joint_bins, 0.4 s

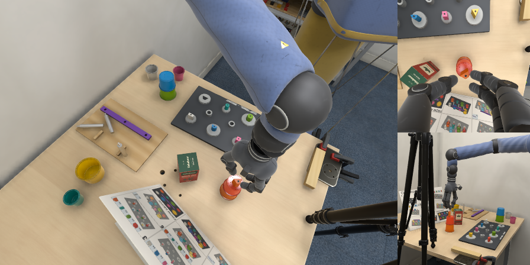R joints 89 71 -102 110 -78 -5 73, 628 -513 192, -1 0 -100, 56 83 0, 25, tips 0 -24 177, 15 23 178, -15 23 179. Torso joints 775. Base. Camera 831 -669 783, -49 4 -87, -4 100 7

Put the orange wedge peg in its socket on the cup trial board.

119 132 137 130 134 124 222 41 128 128 128 128 128 128 128 128 128 128 128 128 128
